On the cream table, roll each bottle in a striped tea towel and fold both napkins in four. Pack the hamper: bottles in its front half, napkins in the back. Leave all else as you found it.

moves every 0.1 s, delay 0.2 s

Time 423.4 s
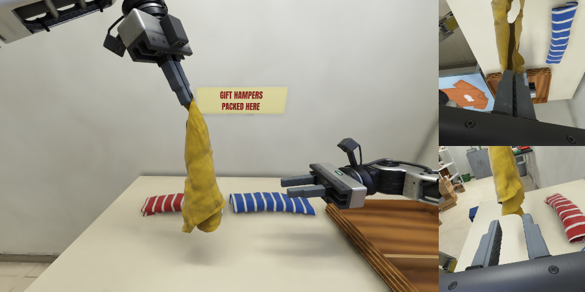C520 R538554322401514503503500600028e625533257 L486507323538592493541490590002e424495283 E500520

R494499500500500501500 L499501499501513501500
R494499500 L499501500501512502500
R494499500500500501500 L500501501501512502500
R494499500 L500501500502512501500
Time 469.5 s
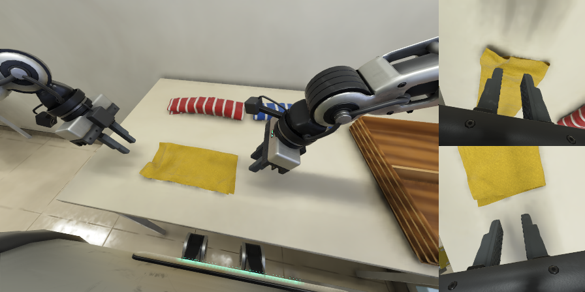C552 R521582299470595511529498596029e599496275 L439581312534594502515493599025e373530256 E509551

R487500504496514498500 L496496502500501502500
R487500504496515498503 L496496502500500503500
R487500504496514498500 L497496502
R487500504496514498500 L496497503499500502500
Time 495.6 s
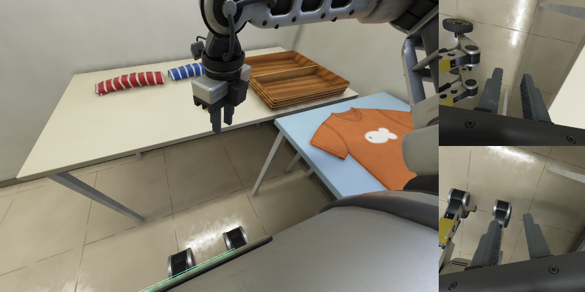C552 R503565314501600500567499575030e574507319 L393569272508600503469500595025e374525201 E480552

B435500499
B437500500
B441500500
R500500500 B446500500
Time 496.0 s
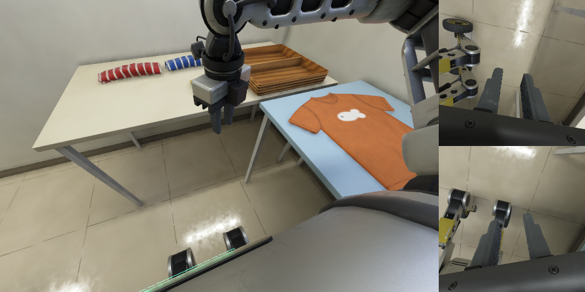C552 R503565314501600500567499575030e574507319 L393569272508600503469500595025e374525201 E480552

B452500499
B457500499
B463500500
B469500500
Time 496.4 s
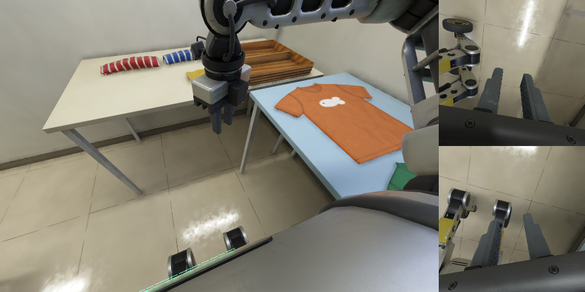C552 R503565314501600500567499575030e574507319 L393569272508600503469500595025e374525201 E480552

B476500500
B483500500
B490500500
B496500499
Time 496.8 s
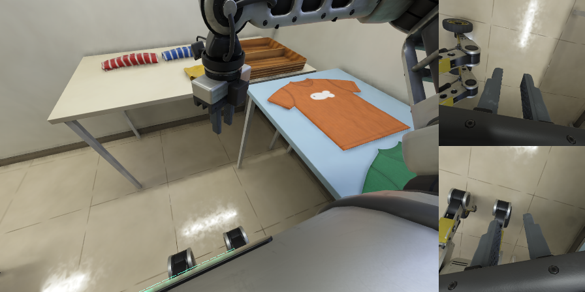C552 R503565314501600500567499575030e574507319 L393569272508600503469500595025e374525201 E480552

B500500495
B501500487
B500500479
B499500471
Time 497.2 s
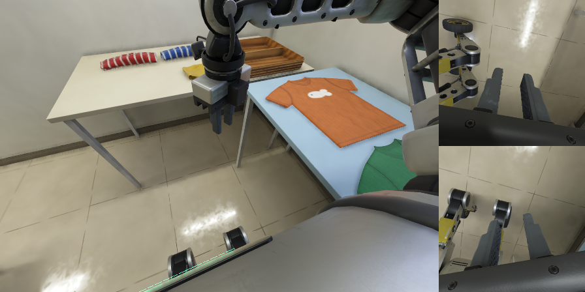C552 R503565314501600500567499575030e574507319 L393569272508600503469500595025e374525201 E480552

B499500463
R501500500 L500500501 B500500456
B500500450
B500500444
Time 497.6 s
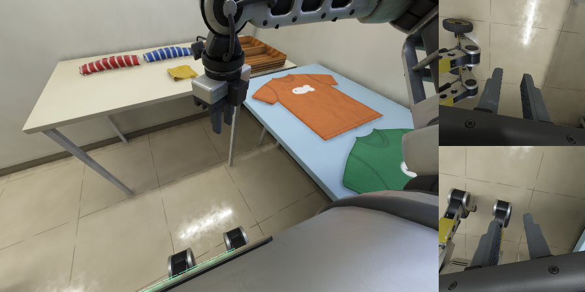C552 R503565314501600500567499575030e574507319 L393569273508600503469500595025e374525201 E480552

L501500500 B500500438
B500500433
B500500429
L500500500 B500500425
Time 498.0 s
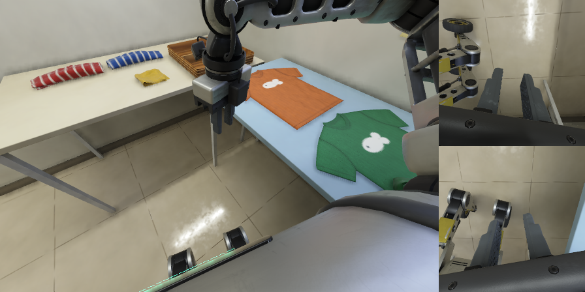C552 R503565314501600500567499575030e575507319 L393569273508600503469500595025e374525201 E480552

B500500422
B500500421
B500500419
B500500418
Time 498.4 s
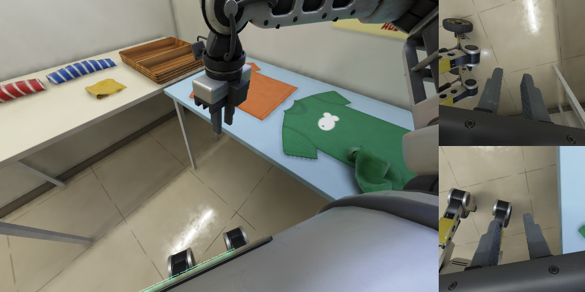C552 R503565314501600500567500575030e574507319 L393569273508600502469500595025e374525202 E480552

R501500500 B500500419
B500500421
R500500500 B500500422
B500500425
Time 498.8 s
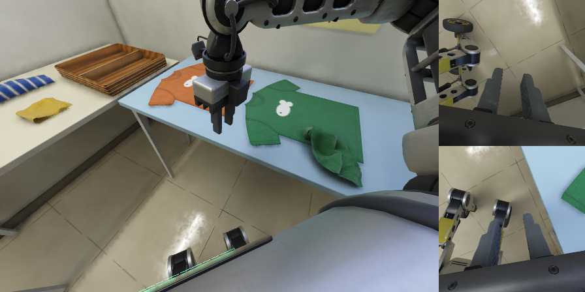C552 R503565314501600500567500575030e575507319 L393569273508600502469500595025e374525202 E480552

B500500428
B500500432
B500500437
B500500443
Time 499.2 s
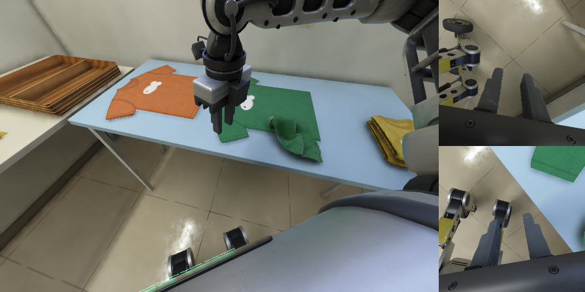C552 R503565314501600500567500575030e575507319 L393569273508600502469500595025e374525202 E480552

B500500449
B500500456
R499500500 B500500463
B500500470
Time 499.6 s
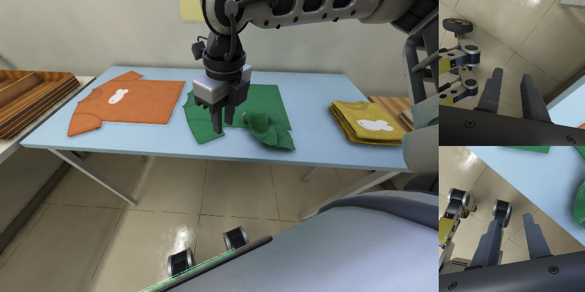C552 R503565314501600500567500575030e575507319 L393569273508600502469500595025e374525202 E480552

L499500499 B500500477
B500500486
R499500500 B500500493
B504500491
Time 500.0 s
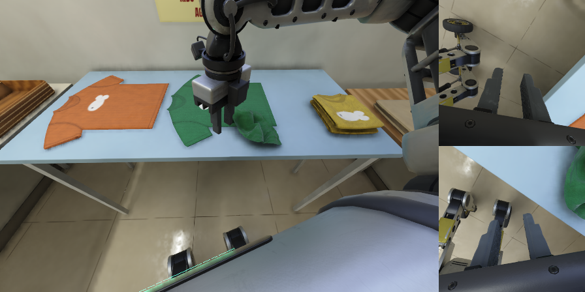C552 R503565314501600500567500575030e574507319 L393569272508600502469500595025e374525201 E480552

B512500478
R501500501 B521499461
B528499447
L501500501 B532498440
